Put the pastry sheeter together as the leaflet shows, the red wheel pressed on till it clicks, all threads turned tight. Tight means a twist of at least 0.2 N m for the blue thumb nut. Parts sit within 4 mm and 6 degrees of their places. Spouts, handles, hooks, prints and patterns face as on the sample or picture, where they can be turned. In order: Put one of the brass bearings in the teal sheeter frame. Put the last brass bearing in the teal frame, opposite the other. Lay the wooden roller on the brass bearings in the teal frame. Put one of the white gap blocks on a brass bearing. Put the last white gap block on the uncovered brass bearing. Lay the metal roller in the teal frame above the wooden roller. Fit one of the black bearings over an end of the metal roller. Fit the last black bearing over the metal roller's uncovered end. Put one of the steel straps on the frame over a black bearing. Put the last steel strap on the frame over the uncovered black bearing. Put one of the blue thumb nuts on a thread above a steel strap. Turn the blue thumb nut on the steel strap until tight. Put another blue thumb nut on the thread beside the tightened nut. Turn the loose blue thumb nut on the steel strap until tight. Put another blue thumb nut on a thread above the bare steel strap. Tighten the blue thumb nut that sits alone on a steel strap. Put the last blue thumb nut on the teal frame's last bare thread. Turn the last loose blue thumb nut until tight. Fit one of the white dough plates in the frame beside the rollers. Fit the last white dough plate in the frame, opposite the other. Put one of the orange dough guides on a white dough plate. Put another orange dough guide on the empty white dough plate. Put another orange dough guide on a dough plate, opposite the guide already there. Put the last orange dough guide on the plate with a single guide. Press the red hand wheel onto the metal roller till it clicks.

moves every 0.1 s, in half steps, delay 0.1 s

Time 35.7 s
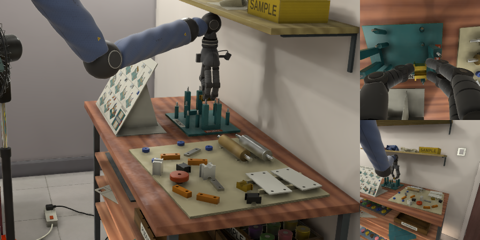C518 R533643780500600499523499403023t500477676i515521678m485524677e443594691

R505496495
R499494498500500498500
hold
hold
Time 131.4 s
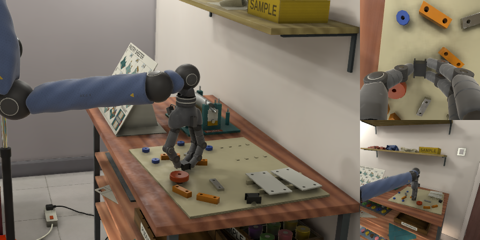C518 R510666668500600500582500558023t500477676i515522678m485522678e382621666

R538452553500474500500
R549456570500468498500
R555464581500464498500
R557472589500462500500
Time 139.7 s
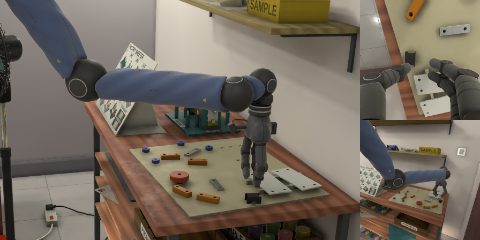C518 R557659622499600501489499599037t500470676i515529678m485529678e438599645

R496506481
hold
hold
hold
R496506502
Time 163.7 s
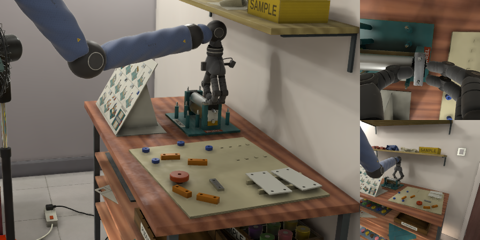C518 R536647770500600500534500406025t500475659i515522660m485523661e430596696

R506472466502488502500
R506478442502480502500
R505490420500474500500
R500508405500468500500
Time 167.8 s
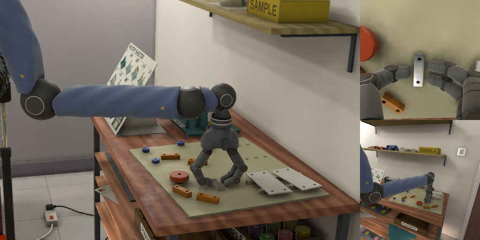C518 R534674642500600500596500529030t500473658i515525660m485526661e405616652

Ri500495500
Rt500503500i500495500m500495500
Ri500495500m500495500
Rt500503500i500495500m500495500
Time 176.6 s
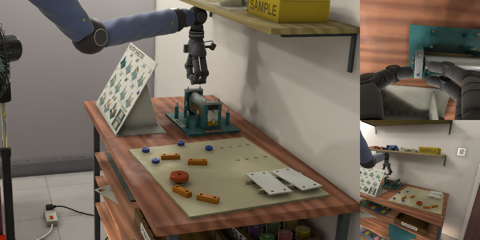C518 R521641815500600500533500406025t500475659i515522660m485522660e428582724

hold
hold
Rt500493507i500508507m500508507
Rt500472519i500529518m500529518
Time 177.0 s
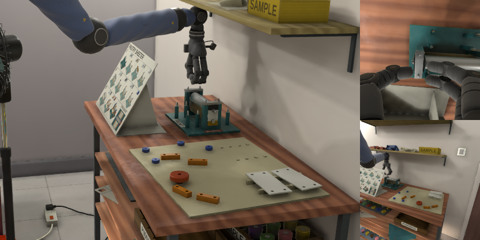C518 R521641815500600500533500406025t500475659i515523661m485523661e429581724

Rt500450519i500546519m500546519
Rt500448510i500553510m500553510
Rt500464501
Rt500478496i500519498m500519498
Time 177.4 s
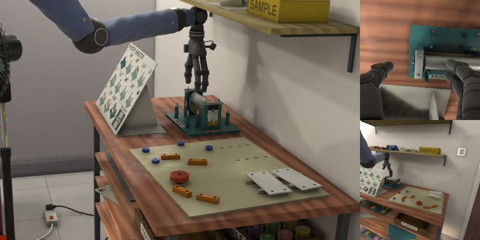C518 R521641815500600500533500406129t500423680i515574681m485574681e428581724

Ri500511498m500511498
hold
Rt500498500
R494496495t500513501i500491500m500491500
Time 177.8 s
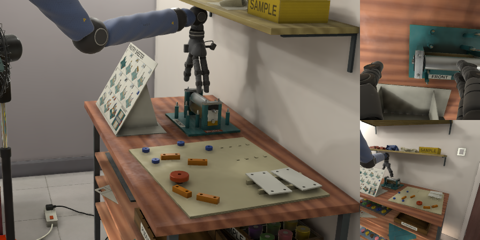C518 R521641815500600500533500406152t500408676i515590678m485590678e428581724

R491496491t500513500i500488500m500488500
R486496482498496500500t500511499i500489499m500489499
R482496478498494498500t500507499i500490499m500490499
R477498469498494498500t500507500i500489500m500489500
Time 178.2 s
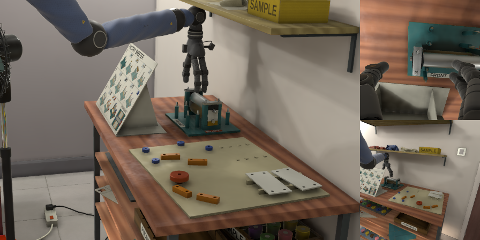C518 R519641812500600499535499406134t500421677i515577678m485577678e428583722

R472500463498494500500t500506500i500488500m500488500
R471504457498492500500t500506500i500488500m500488500
R469508450498488500500t500507500i500488500m500488500
R470512444498486500500t500507500i500488500m500488500
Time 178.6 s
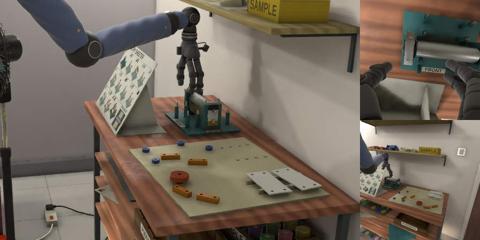C518 R514642804501600498540498409111t500430677i515563678m485563678e425591713

R470512442500486500500t500508500i500488500m500488500e469538456
R472512443502484502500t500508500i500488500m500488500e464538458
R474512441502482502500t500509500i500488500m500488500e470534460
R481508438500482500500t500510500i500488500m500488500e474530459
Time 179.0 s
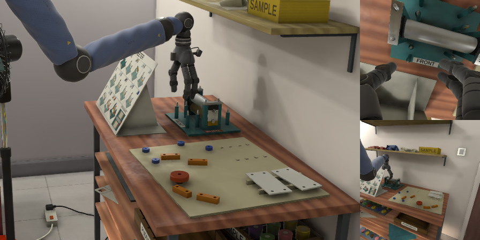C518 R508645792501600500551499414087t500439677i515549678m485549678e418600702

R485504436500482500500t500510500i500488500m500488500e476524461
R489504436500480502500t500510500i500488500m500488500
R497504437500478502500t500511500i500488500m500488500
R505506438500478500500t500512500i500490500m500494500
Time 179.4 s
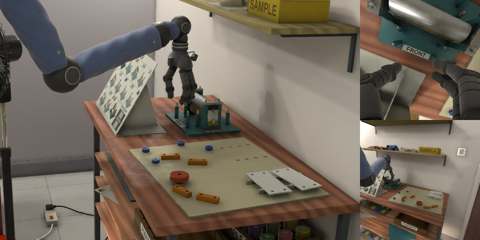C518 R505647778501600500563500422061t500451677i515534678m485534678e412607692

R511508439500478500500t500512500i500495500m500495500
R513510441500478500500t500512500i500497500m500496500
R514510443500478500500t500512500
R512512443498478500500t500503499i500496499m500496499
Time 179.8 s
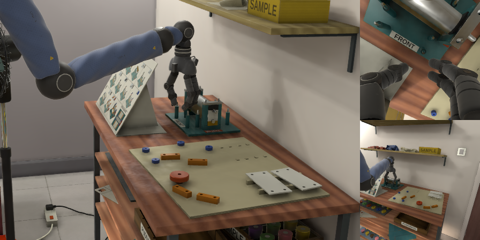C518 R508649766501600501575500434039t500466677i515527678m485528678e408610686

R510512445498478500500t500503500i500499500m500499500
R506512448500478500500t500503500i500498500m500498500
R502514448500478500500t500508498i500496499m500496499
R500514450498478500500t500501500i500499500m500499500
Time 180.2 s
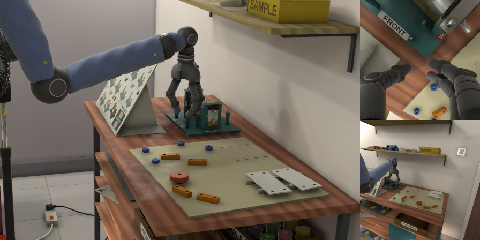C518 R511653754500600501585500447032t500471677i515525678m485525678e405613681

R498514447498478500500t500500501i500502500m500502500
R494514449498478500500t500498501
R492514449500478500500
R489514451500478500500
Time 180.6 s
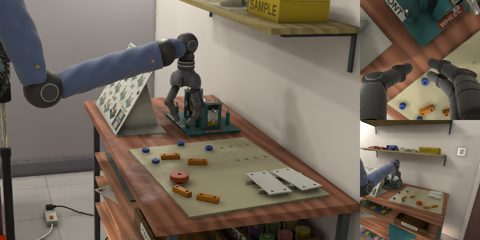C518 R510656743500600501593500462031t500472677i515526678m485526678e400615677

R487516450498478500500
R487514452498478500500
R487514454500480500500
R488510458500482500500
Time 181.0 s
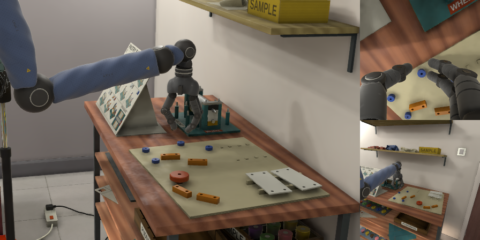C518 R508660732500600500597500478032t500472677i515526678m485526678e395618673

R490508465498484500500
R491508471498488500500
R492506479500490500500
R495502487500494500500
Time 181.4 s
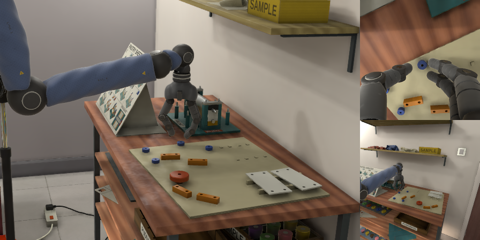C518 R506663725500600500599500489032t500472677i515526678m485526678e390619670

hold
hold
hold
R500504500
R502514502
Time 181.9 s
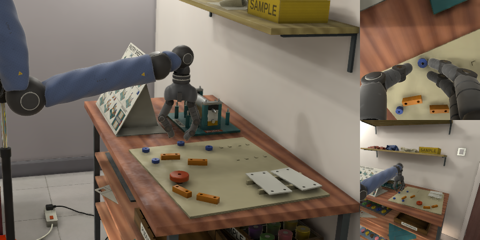C518 R506663724500600500600500490032t500472677i515526678m485526678e389619669

R504518502
R502518502
R500518502
R498516500
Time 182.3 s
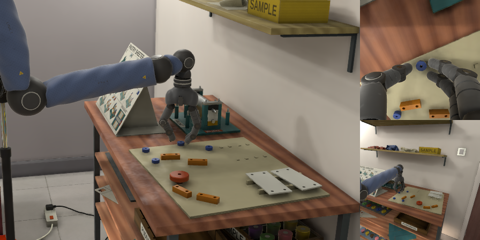C518 R507667725500600500600500490032t500472677i515526678m485526678e390619669

R498508498
hold
hold
Rt500505500i500496500m500496500
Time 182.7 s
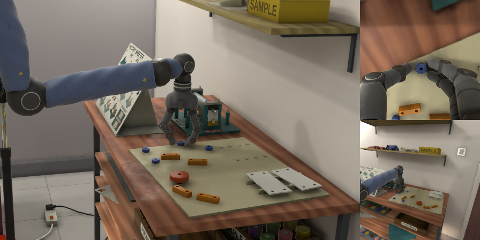C518 R507670725500600500600500490032t500472677i515526678m485526678e390619669

hold
Rt500505500i500496500m500496500
Rt500505500i500496500m500496500
Rt500505500i500496500m500496500
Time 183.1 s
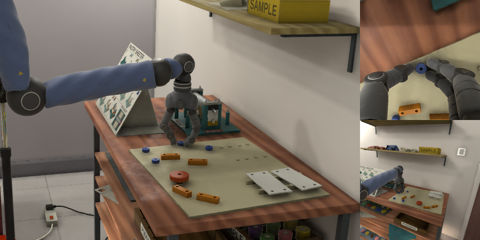C518 R507670725500600500600500490023t500477677i515522678m485523678e390619669

Rt500505500i500496500m500496500
Rt500506500i500496500m500496500
R498498500t500501499i500495500m500501500
Rt500504498i500499499m500498499
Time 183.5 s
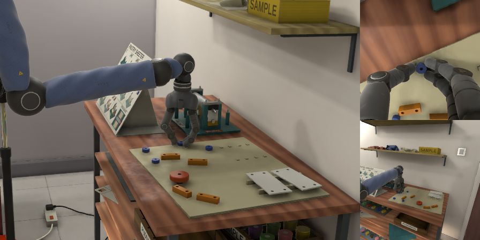C518 R507670725500600500600500490017t500480678i515519678m485520678e390619669

Rt500507497i500496498m500495498
Rt500510497i500495498m500493498
Rt500508497i500495498m500494498
Rt500506498m500496499
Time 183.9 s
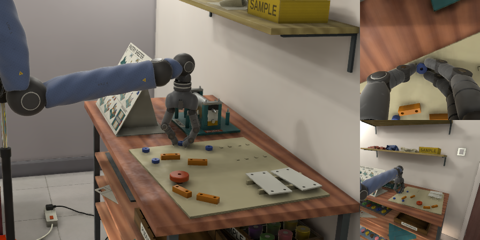C518 R507670725500600500600500490015t500482676i515518678m485519678e390619669

hold
hold
R498484500
R498474502
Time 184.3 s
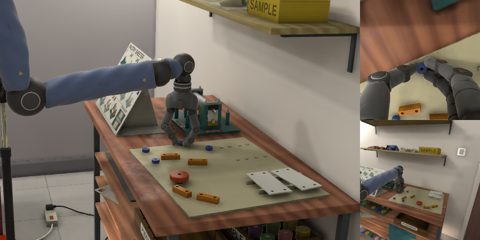C518 R507670725500600500600500490015t500482676i515518678m485519678e390619669

R505468511500496500500
R513468524500490500500
R528460539500486500500
R536454552500482500500
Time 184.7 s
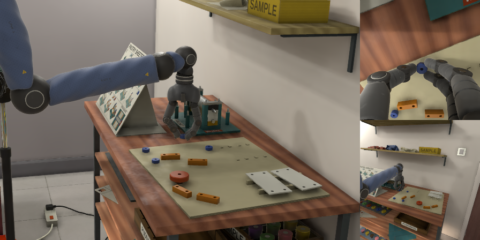C518 R510664729500600500600500495015t500482676i515518678m485519678e392618671

R542448559502480500500
R540450559502478500500
R529458547502482500500
R520468536500488500500
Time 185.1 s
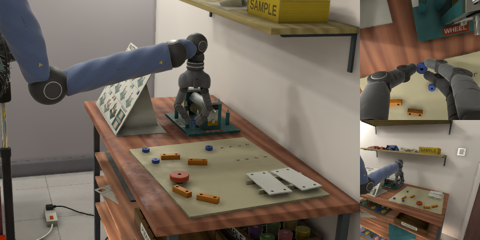C518 R519654741499600501599501510015t500482676i515518678m485519678e403613680

R517474532500490498500
R516474534500490498500
R519468542502488500500
R523464551502486500500
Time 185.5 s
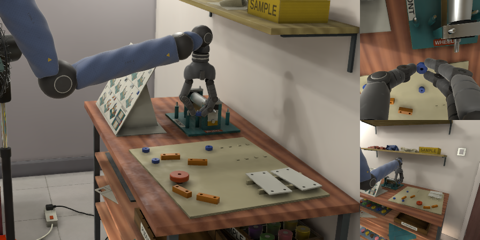C518 R523649748500600500598500518015t500482676i515518678m485519678e410610686

R523464551500486498500
R519468542500488498500
R517472532500490500500
R513476528500490500500
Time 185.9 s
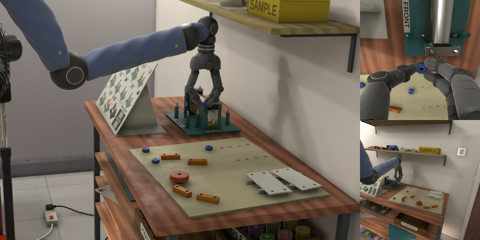C518 R528643759500600501596500527015t500482676i515518678m485519678e417604693

R511480525500492500500
R508482521502494498500
R503488512
Rm500495498
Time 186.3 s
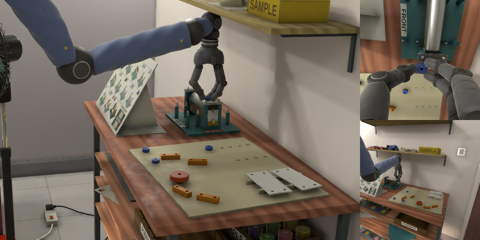C518 R531639764500600501594500533015t500482676i515518678m485519678e421601697

R498494500500500500500
hold
R496496502
R493498509
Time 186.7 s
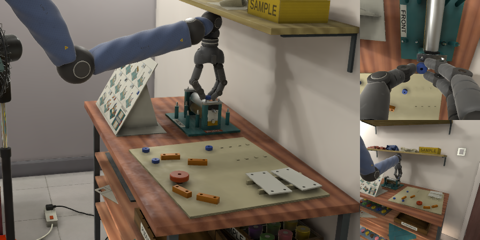C518 R531639764500600501594500533015t500482676i515518678m485519678e421600697

R490496517498500500500
R492496519
R492498513
R495500506
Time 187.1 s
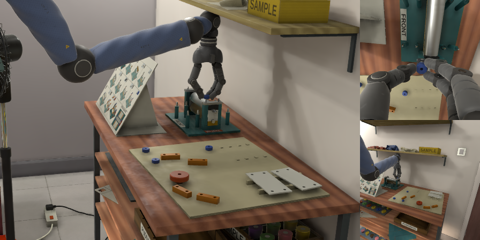C518 R530639767500600500594500533015t500482676i515518678m485519678e422600698

R496500502
R498500500
R496502500500502500500
R496506500500514500500
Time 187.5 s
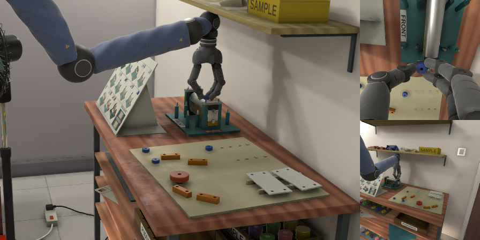C518 R530640768500600500595500533014t500482676i515518677m485519677e422600698

R496508500500530498500
R498506500500536498500
R498502500500540500500
R498500500500562500500t500507498i500495499m500495499
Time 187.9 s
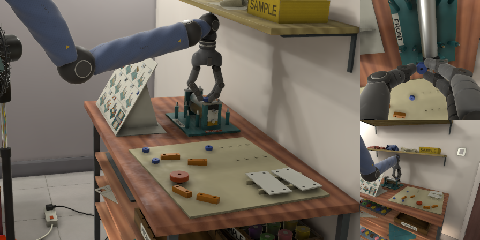C518 R529642768500600500599500512014t500482676i515518677m485518677e422600697

R498500500500584500500t500508497i500494498m500494498
R498500500500594500500
R498500500500598498500
R498500500500598498500
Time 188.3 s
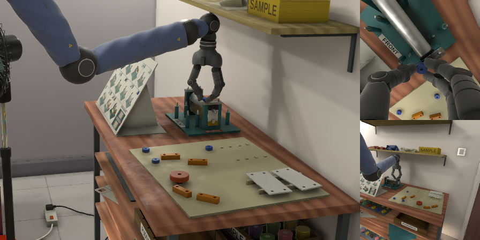C518 R530642769500600500588500453013t500482676i515518677m485518677e424600695

R498498500500596500500e516492500
R500498500500598500500
R500500500500598500500
R498500500500596500500
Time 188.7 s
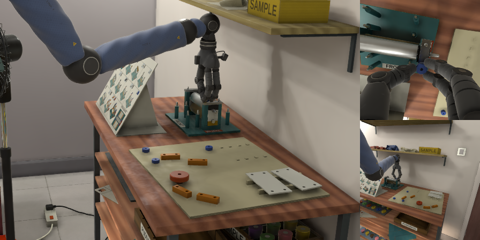C518 R530642769500600500535500406013t500482676i515517677m485517677e427599693

R498498498500596500500
R500500498500598500500
R500500498500598500500
R498498498498598500500
